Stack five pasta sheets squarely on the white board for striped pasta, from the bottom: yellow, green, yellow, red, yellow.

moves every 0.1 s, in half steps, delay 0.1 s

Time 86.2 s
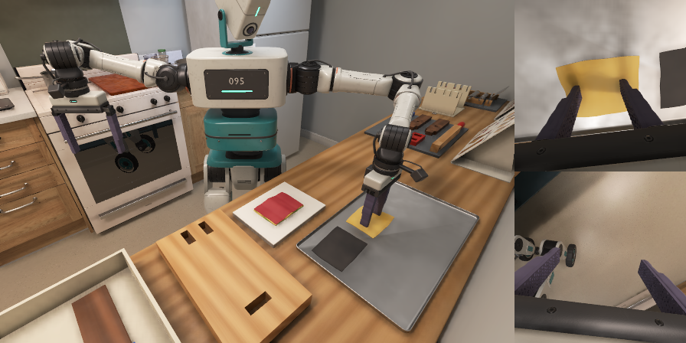C533 R380597427500600500400500503128e349540495 L584642398500600500425500434055e618562464

L501506503500500500490
L501506503502502501490
L501506503502502501490
L502506501500500500490
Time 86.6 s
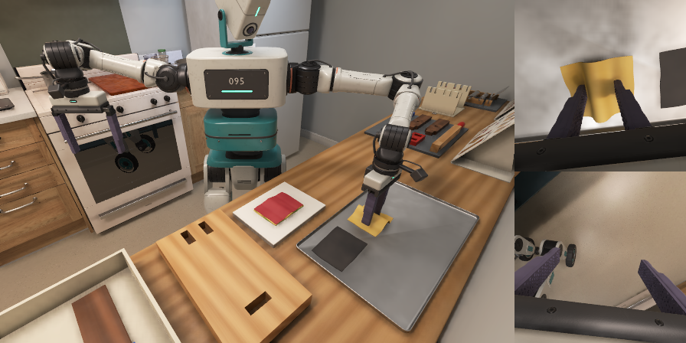C533 R380597427500600500400500503128e349540495 L584642398500600500425500434045e618562464

L500506500500500500493
hold
hold
hold
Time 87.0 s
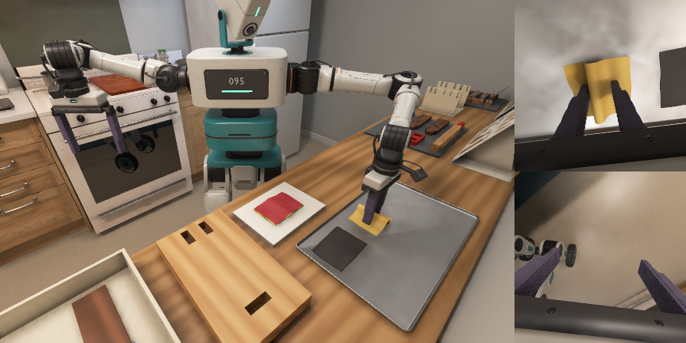C533 R380597427500600500400500503128e349540495 L584642398500600500424500435032e618562464

hold
hold
L501506503500500500490
L501506503500500500490
L501506503502500501490
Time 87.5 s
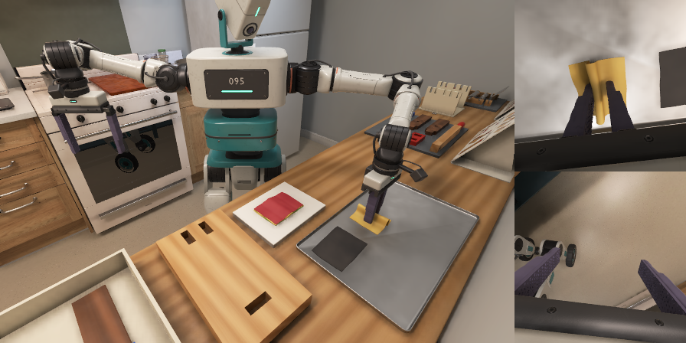C533 R380597427500600500400500503128e349540495 L584642398500600499424500435020e618562464

L502506501502500501490
L502506501500500500490
hold
L501506503500500500494
